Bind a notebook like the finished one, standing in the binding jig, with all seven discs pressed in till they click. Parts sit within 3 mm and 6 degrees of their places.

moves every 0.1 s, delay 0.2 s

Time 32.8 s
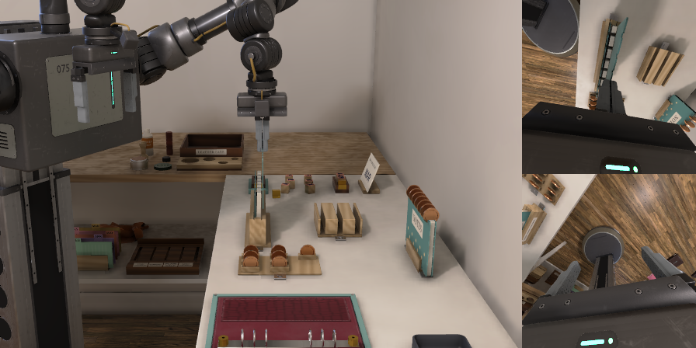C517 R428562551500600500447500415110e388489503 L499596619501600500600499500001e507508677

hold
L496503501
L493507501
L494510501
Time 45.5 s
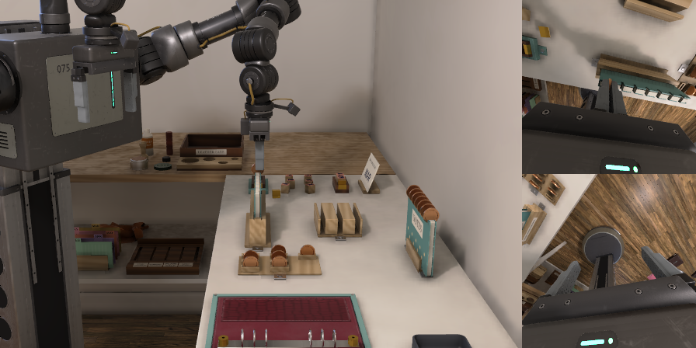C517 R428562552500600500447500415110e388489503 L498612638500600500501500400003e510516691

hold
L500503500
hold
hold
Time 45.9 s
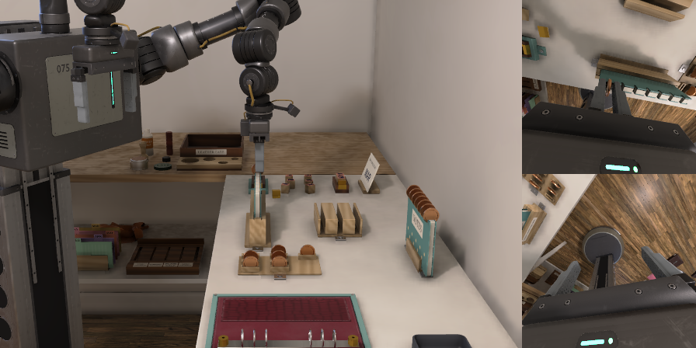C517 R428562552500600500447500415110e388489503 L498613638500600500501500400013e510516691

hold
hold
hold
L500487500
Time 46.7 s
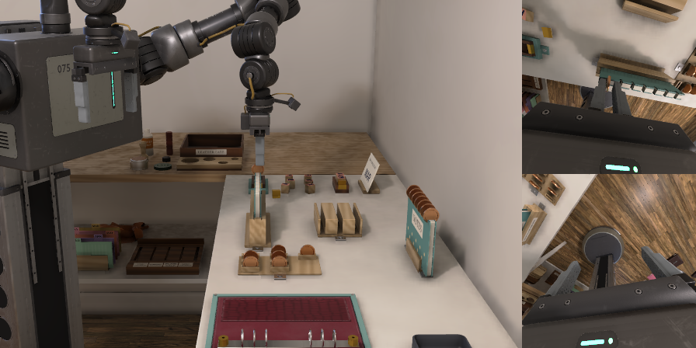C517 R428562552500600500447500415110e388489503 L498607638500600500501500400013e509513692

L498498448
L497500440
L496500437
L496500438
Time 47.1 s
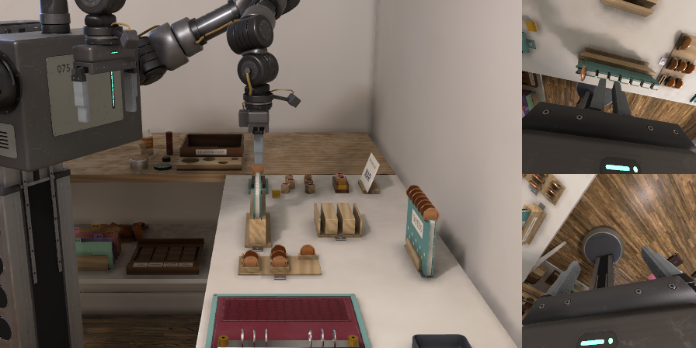C517 R428562552500600500447500415110e388489503 L497605622500600501501501400013e508509679

L497500439499500500503
L497500439
L497501439
L497505439e479507445
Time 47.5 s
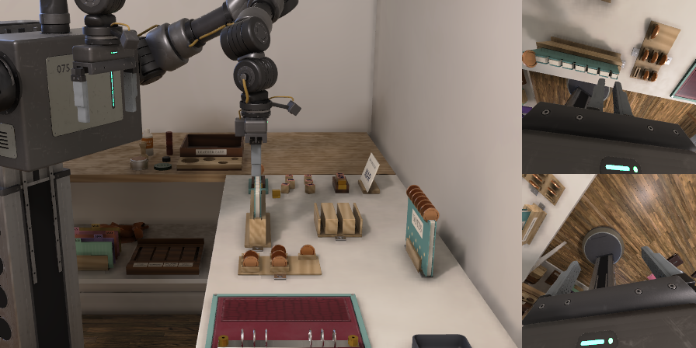C517 R428562552500600500447500415110e388489503 L496605598500600501501501400016e505510656

L497511443
L498524454
L499536468
L500549484
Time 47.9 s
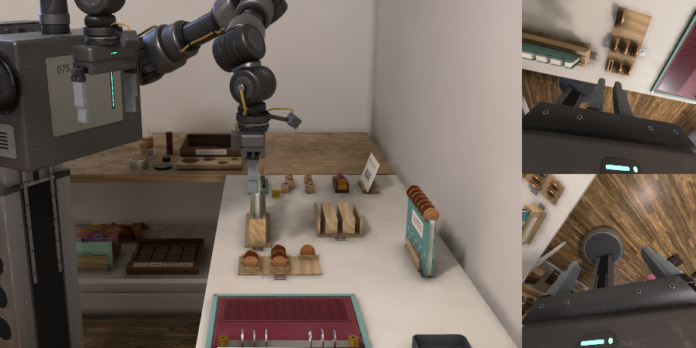C517 R428562551500600500447500415110e388489503 L495607574500600501501501400016e498513634

L501554494
L501546500
L501532501
L500517500
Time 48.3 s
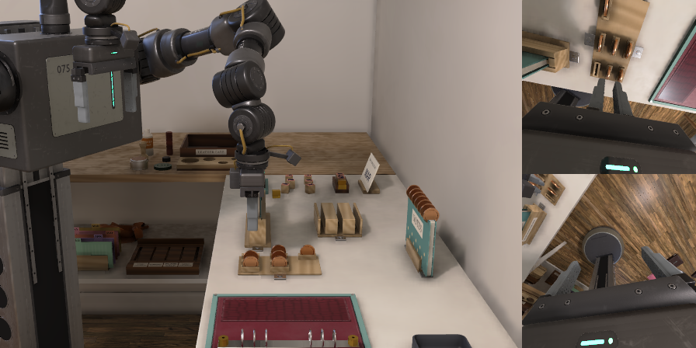C517 R428562552500600500447500415110e388489503 L495626568500600501501501400016e496526623

hold
hold
hold
hold
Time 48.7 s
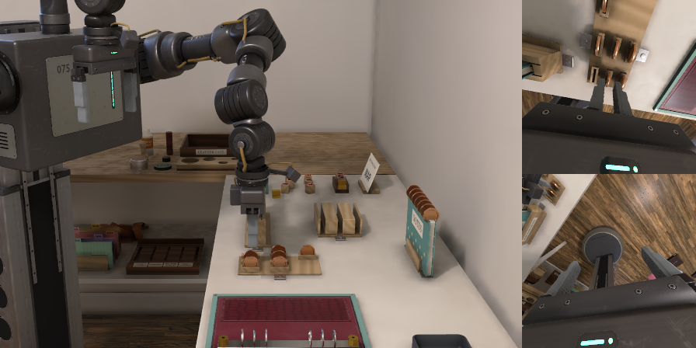C517 R428562552500600500447500415110e388489503 L495632568500600500501500400016e497532622

L500507501
L500515501
L500519502
L500516501
L500511500
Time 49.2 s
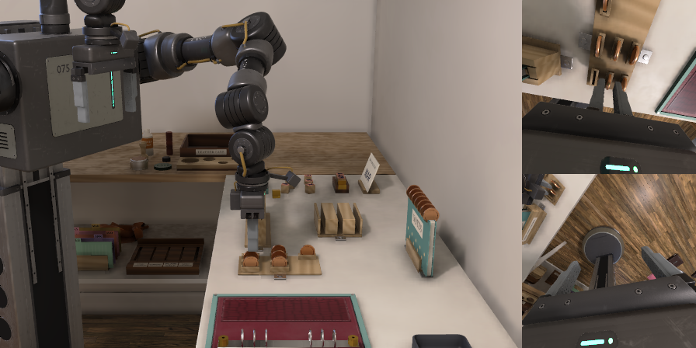C517 R428562552500600500447500415110e388489503 L495635568500600500501500400016e497534622

L500506499
L500502500
hold
hold
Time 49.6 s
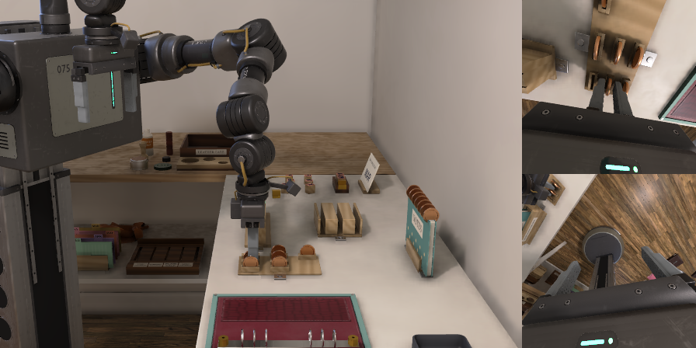C517 R428562552500600500447500415110e388489503 L495640568500600500501500400016e497537621

L500500500500500500484
hold
hold
hold
hold
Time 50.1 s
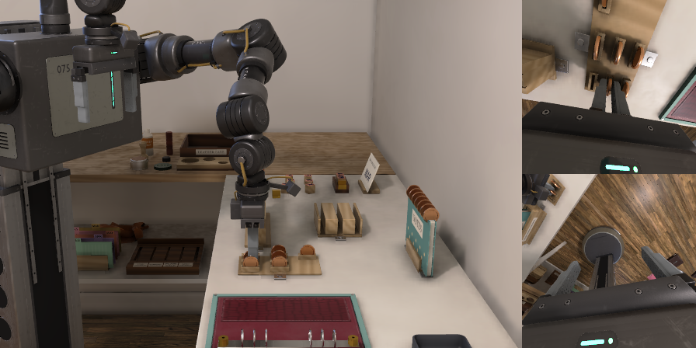C517 R428562552500600500447500415110e388489503 L495640568500600500501500400004e497538621

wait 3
L500487500
L500472500
L500456500
L499447501
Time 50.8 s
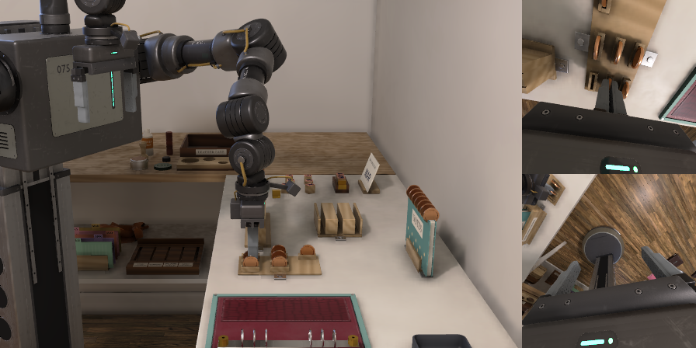C517 R428562551500600500447500415110e388489503 L495639568500600500501500400003e497537621

L500443503
L500444506
L501453517
L502465530
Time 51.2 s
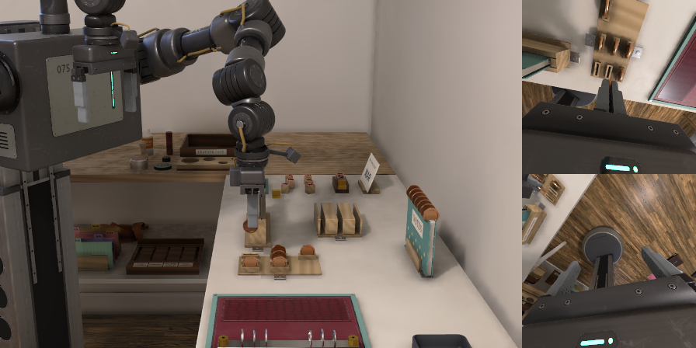C517 R428562552500600500447500415110e388489503 L495620569500600500500500400003e496523625

L503480544
L503492553
L504498558
L504500559
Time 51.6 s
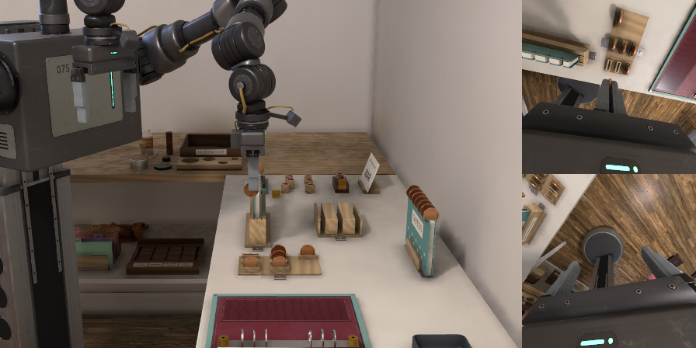C517 R428562551500600500447500415110e388489503 L495605579501600500501500400003e499512637

L503501559
L503501558e511496552
L503501558e507496553
L503501557
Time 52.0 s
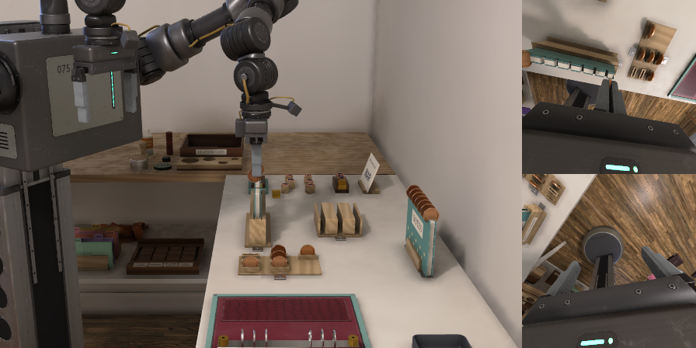C517 R428562552500600500447500415110e388490503 L497605601500600500501500400003e506510658

L502502551
L502502543
L502506528
L501508517
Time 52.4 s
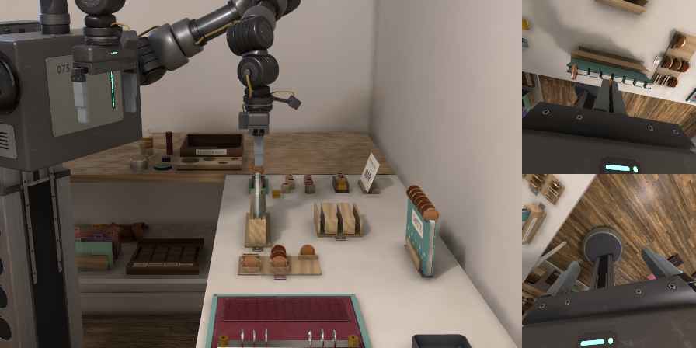C517 R428562552500600500447500415110e388490503 L498605624500600500501500400003e508510679

L500506507
L500502502
hold
hold
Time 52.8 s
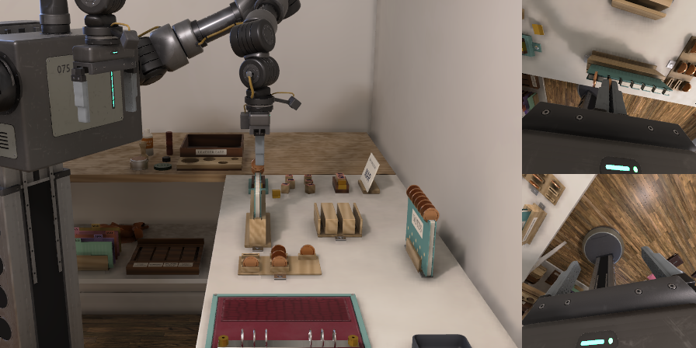C517 R428562552500600500447500415110e388489503 L498608632500600500501500400003e509512686

L500500500
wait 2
L500502500
L499505500
L499508500
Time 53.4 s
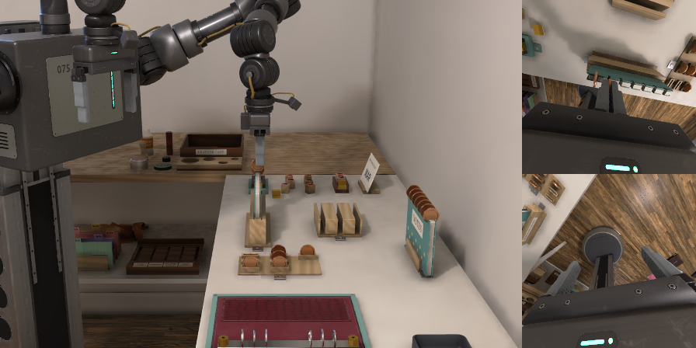C517 R428562552500600500447500415110e388489503 L498608632500600500501500400003e509512686

L500509500
L500509500
L500509500
L500508500
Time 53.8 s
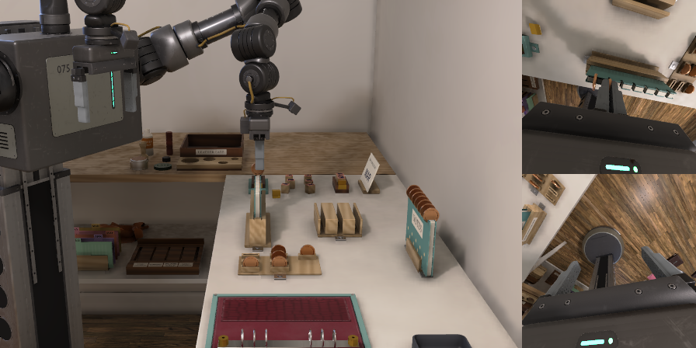C517 R428562552500600500447500415110e388489503 L498611632500600500501500400003e510514685

L500506500
L500505500
hold
L501501500
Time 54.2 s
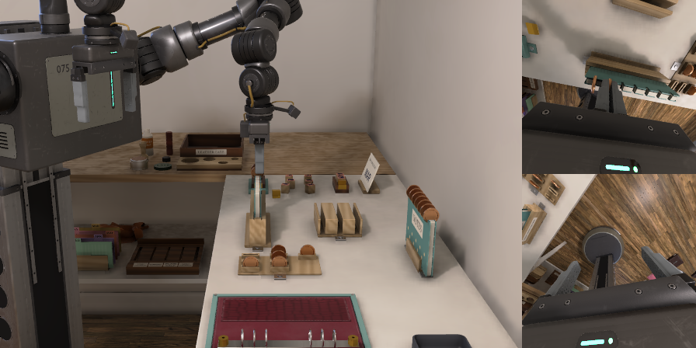C517 R428562552500600500447500415110e388489503 L498613632500600500501500400003e511516685

L501498500
L500497500
L500496500
L499497500
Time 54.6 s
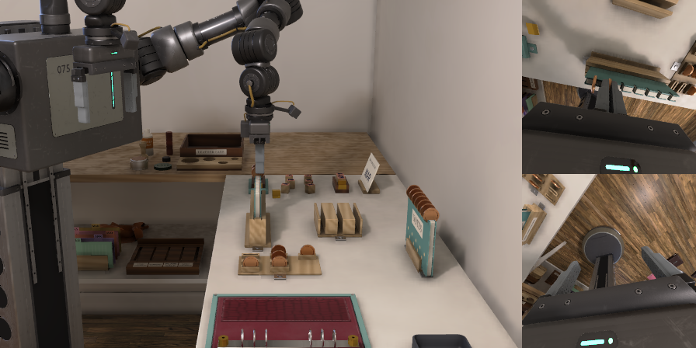C517 R428562552500600500447500415110e388490503 L498612632500600500501500400003e511516685

hold
hold
hold
hold
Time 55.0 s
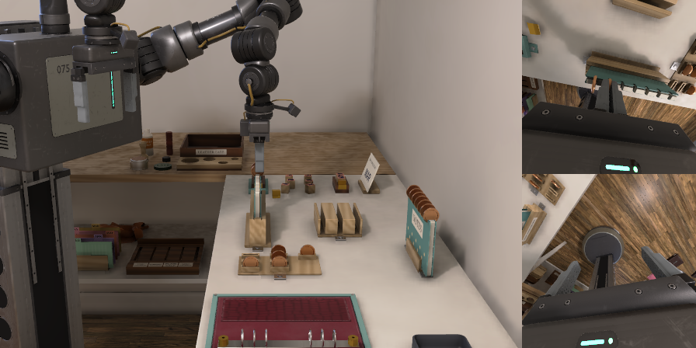C517 R428562552500600500447500415110e388489503 L498612632500600500501500400003e510515685

hold
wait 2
L500503500e500499498
L500507500
L500506500
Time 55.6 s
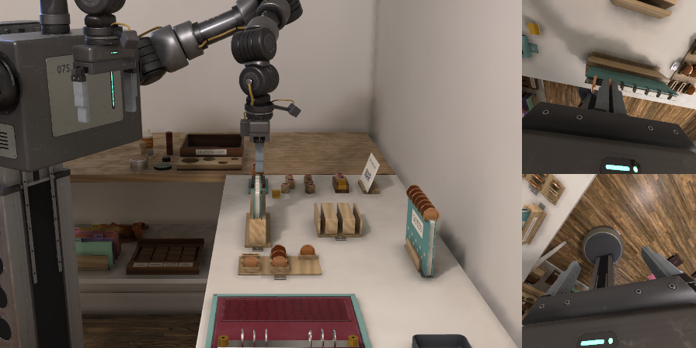C517 R428562552500600500447500415110e388489503 L498612632500600500501500400003e510515685

L500504500500500500510
hold
hold
hold
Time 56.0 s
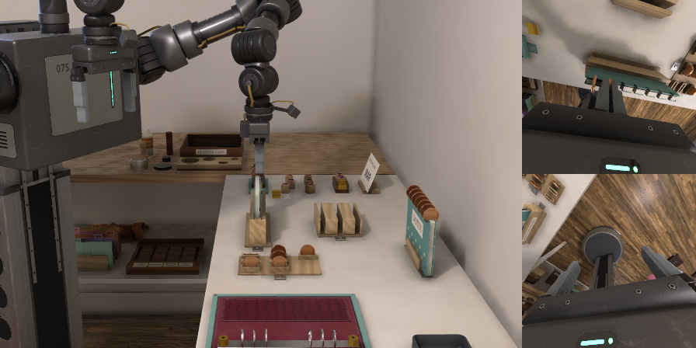C517 R428562552500600500447500415110e388489503 L498613632500600500501500400003e511515685

L499500500
hold
hold
hold
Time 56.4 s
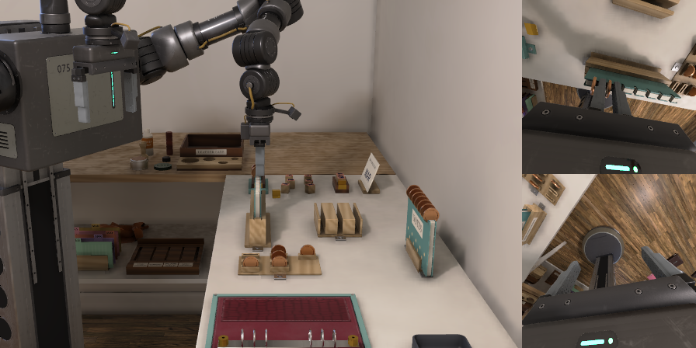C517 R428562552500600500447500415110e388489503 L498614632500600500501500400013e511516684

L500487500
L500475498
L499474489
L498483478
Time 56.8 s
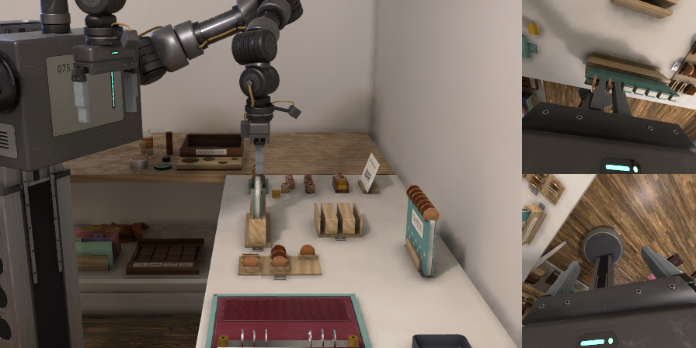C517 R428562552500600500447500415110e388489503 L498611632500600500500500400013e510515685

L498492460
L498498447e496495449
L498501439e494498441
L497500438e491500441
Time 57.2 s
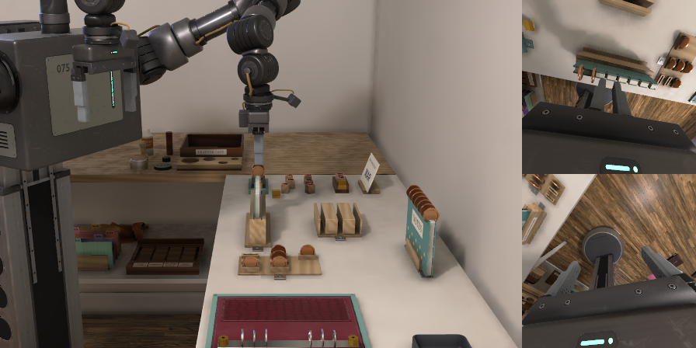C517 R428562552500600500447500415110e388489503 L497605621500600500501500400013e508510679

L496500437e489503443
L497499438499500500503
L497500437
L498500438
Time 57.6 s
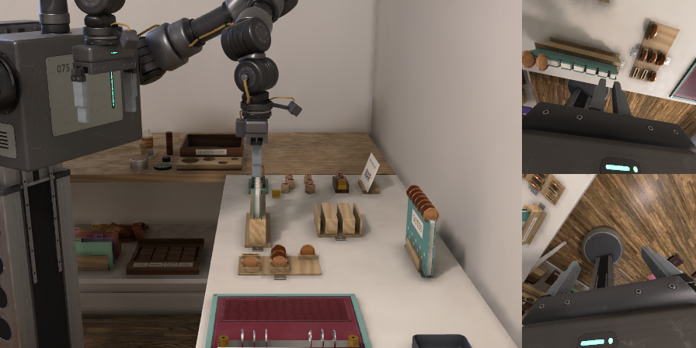C517 R428562552500600500447500415110e388489503 L496605597500600501501501400013e505509655

L497505439
L497511443
L498523454
L499536466
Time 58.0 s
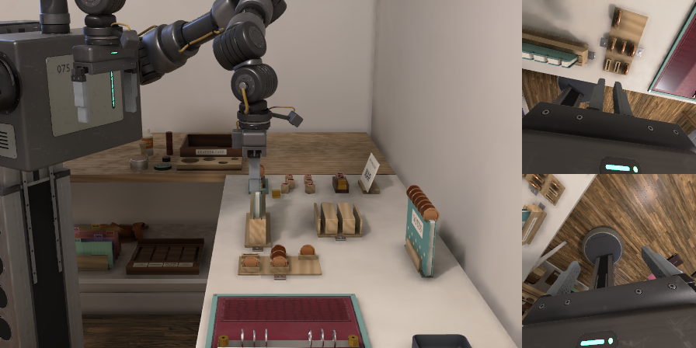C517 R428562551500600500447500415110e388489503 L495606572500600501501501400016e497513633

L501549483
L501555493
L501547500
L500533501
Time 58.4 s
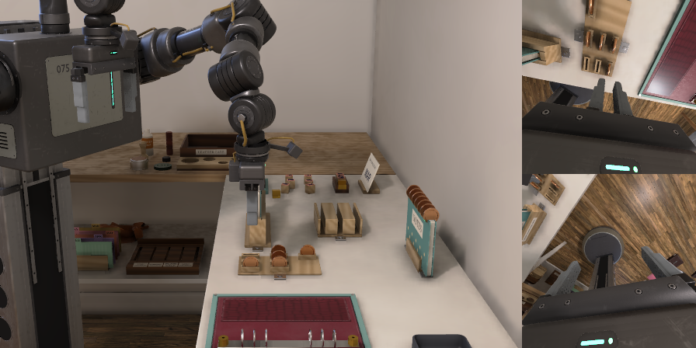C517 R428562551500600500447500415110e388489503 L495621560500600500501500400016e491524618

L501517501
L500507500
hold
hold
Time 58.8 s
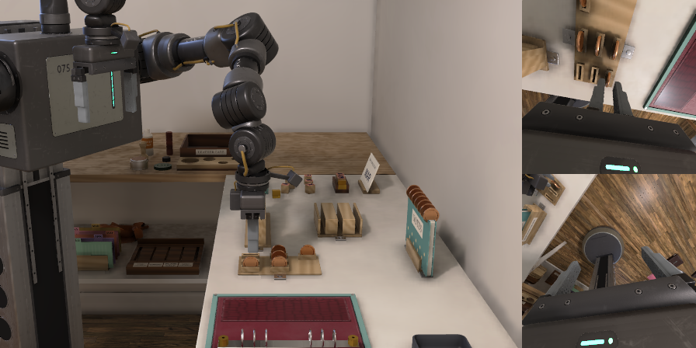C517 R428562552500600500447500415110e388489503 L495632560500600500501500400016e492534616

L500500501
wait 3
L500507501
L501514501
L501518501
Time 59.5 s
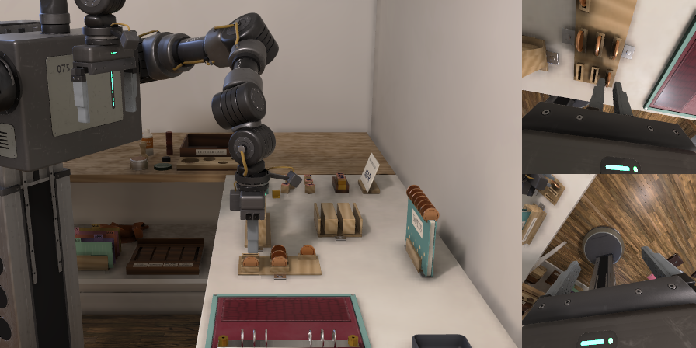C517 R428562552500600500447500415110e388489503 L495633560500600500501500400016e493534616

L501515501
L499511501
L499507500
hold
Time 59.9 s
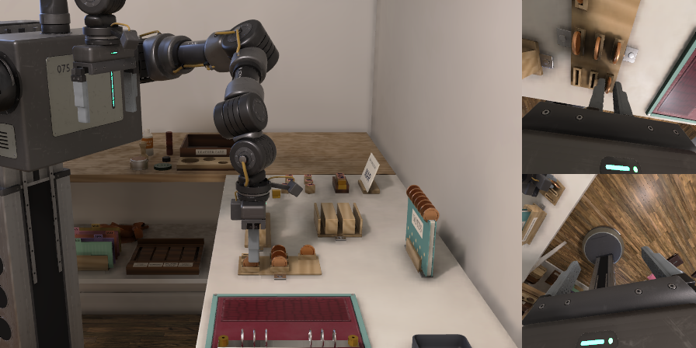C517 R428562551500600500447500415110e388489503 L495638561500600500501500400016e493538615

hold
hold
L500500500500500500484
hold
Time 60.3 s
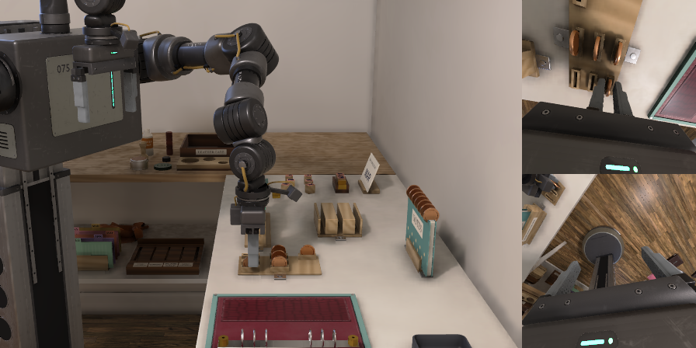C517 R428562552500600500447500415110e388489503 L495640561500600500501500400016e493540615

hold
hold
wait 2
L500486500
L500472500
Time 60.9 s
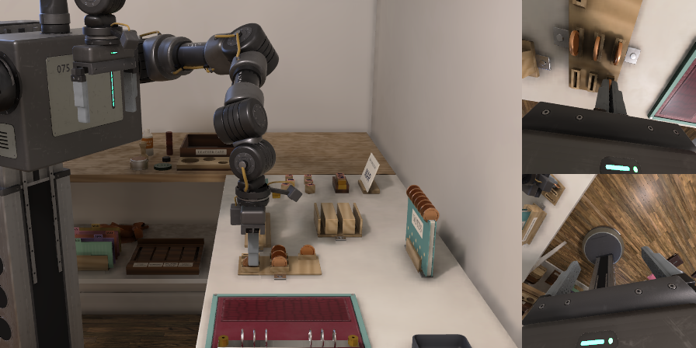C517 R428562552500600500447500415110e388489503 L495640561500600500501500400003e493540615

L500455500
L499448502
L500442503
L500445507
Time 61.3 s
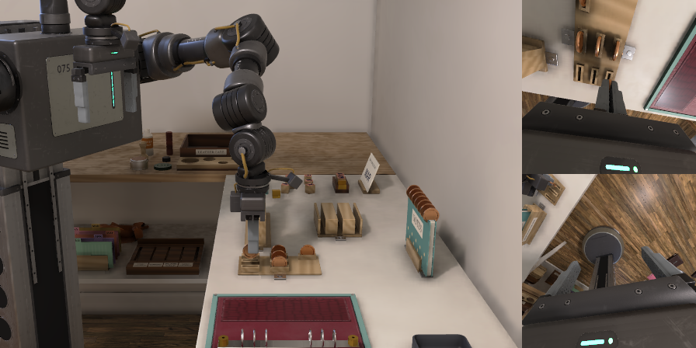C517 R428562551500600500447500415110e388489503 L495631561500600500501500400003e493533617

L501453518
L502466532
L503481545
L503492554
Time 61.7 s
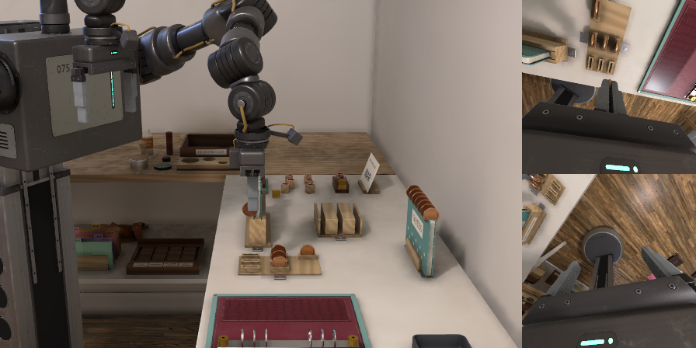C517 R428562551500600500447500415110e388489503 L495610564500600500501500400003e492518623

L503499559
L503501559
L503501558
L503501558
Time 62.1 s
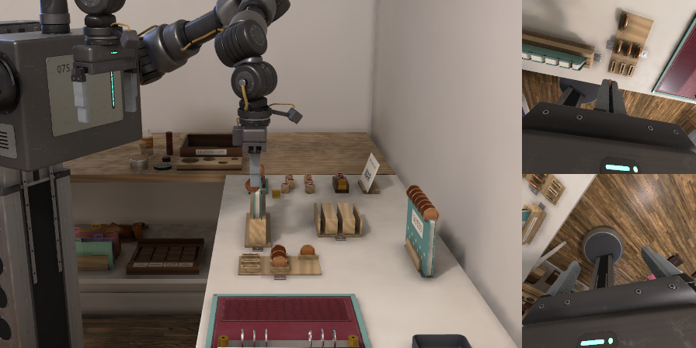C517 R428562552500600500447500415110e388489503 L496605583500600500501500400003e501512641

L503501559e511496553
L503501558e507496552
L502502552
L502503543
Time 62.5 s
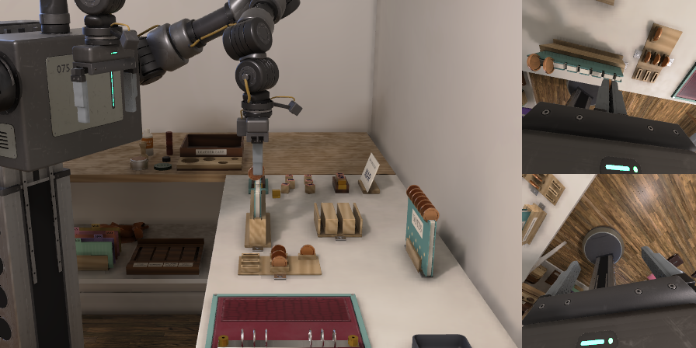C517 R428562551500600500447500415110e388489503 L497605603500600499501499400003e507510662

L501506530
L501508517
L500506507
hold
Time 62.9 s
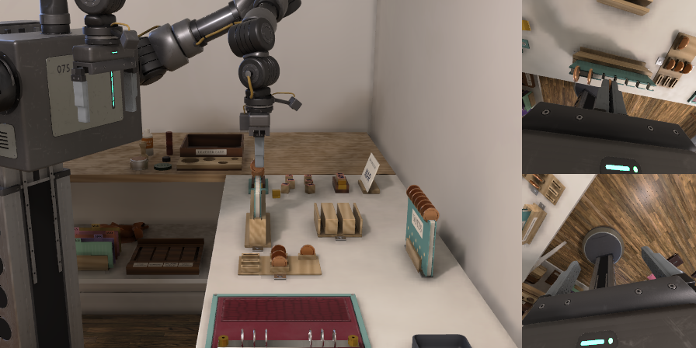C517 R428562552500600500447500415110e388489503 L498606624500600499501499400003e509511678

L500500500
hold
hold
hold
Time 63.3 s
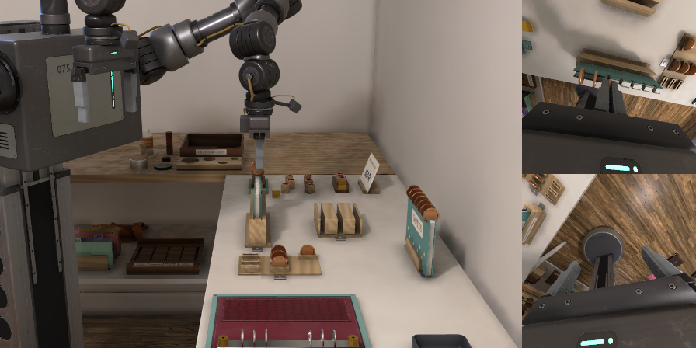C517 R428562552500600500447500415110e388489503 L498608626500600500501500400003e509512680

L501502500
L501504500
L501507501
L500509500
L500510500
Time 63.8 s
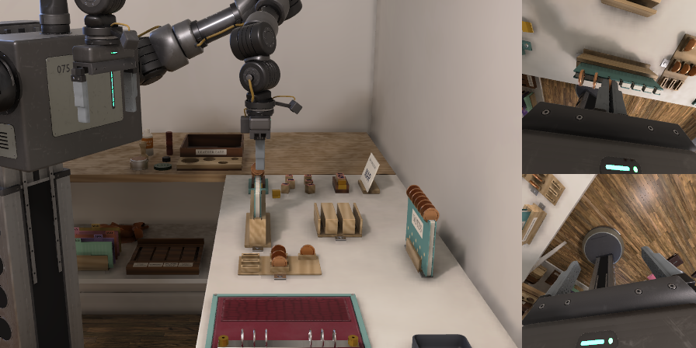C517 R428562552500600500447500415110e388489503 L498609626500600500501500400003e510512680

L500509500
L500508500
L500506500
L500505500
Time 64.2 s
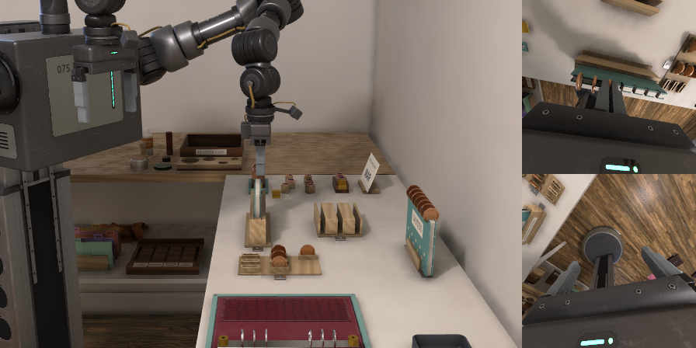C517 R428562552500600500447500415110e388489503 L498612626500600500501500400003e511515679

hold
L500502500
L500499500
L500497500
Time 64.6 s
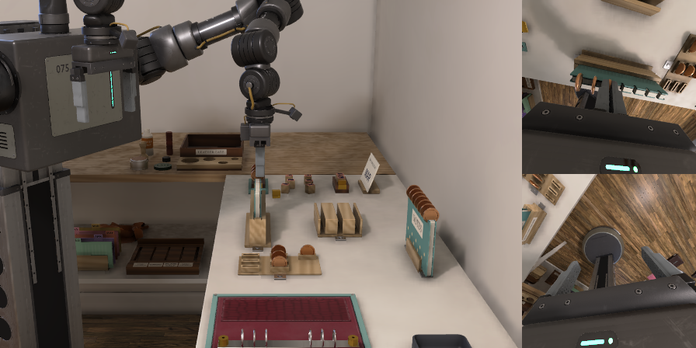C517 R428562552500600500447500415110e388489503 L498613626500600500501500400003e511516679

hold
L500497500
hold
hold
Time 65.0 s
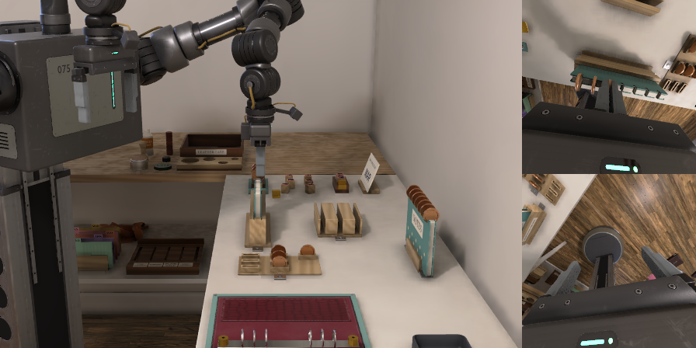C517 R428562552500600500447500415110e388490503 L498612626500600500501500400003e511515679

hold
hold
hold
hold
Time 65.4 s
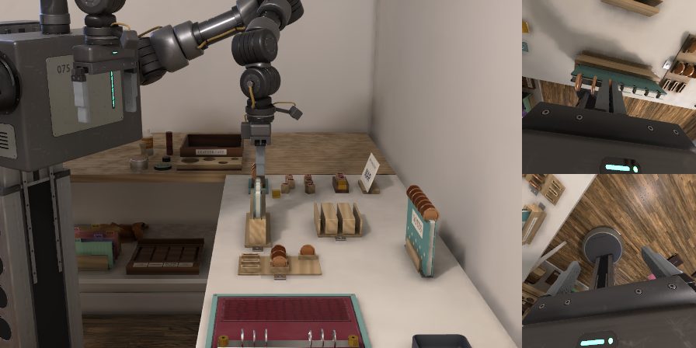C517 R428562552500600500447500415110e388489503 L498612626500600500501500400003e511515679

L499503500
L499506500
L500506500
L500504500500500500510
hold
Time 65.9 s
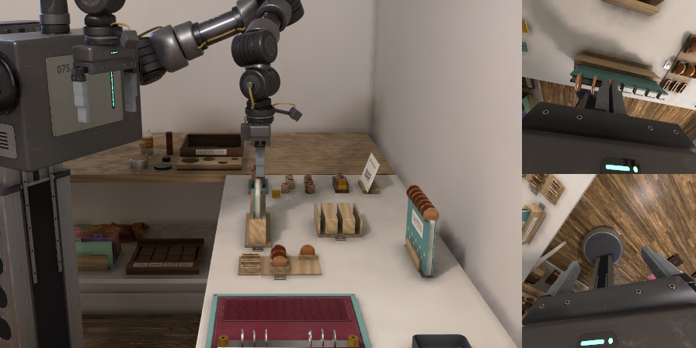C517 R428562552500600500447500415110e388489503 L498613626500600500501500400003e511515679

hold
hold
hold
hold
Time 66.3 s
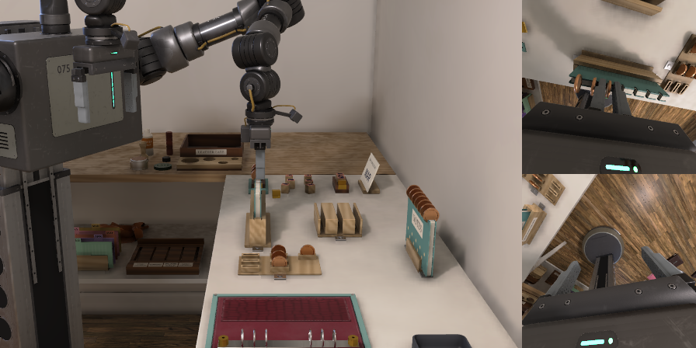C517 R428562551500600500447500415110e388490503 L498614626500600500501500400013e511516678

hold
L500488500
L501477499e492481504
L502474493
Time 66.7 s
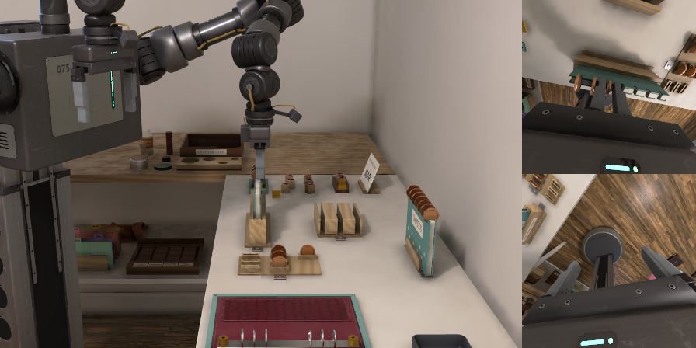C517 R428562552500600500447500415110e388489503 L498614626500600500501500400013e511516678

L503482484
L506491469
L510497455
L512500447
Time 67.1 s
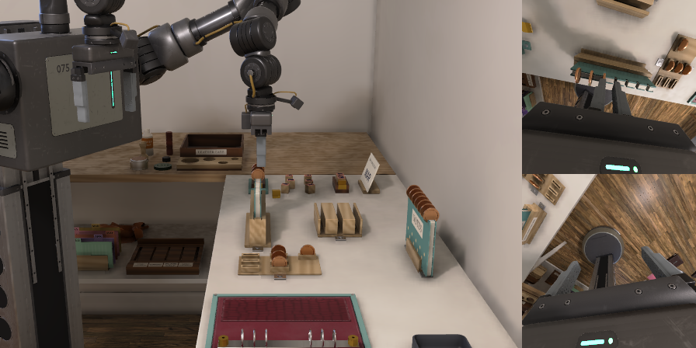C517 R428562552500600500447500415110e388489503 L499605622500600500501500400013e509510678

L512500443500500500503
L511499444
L511501445
L512506446
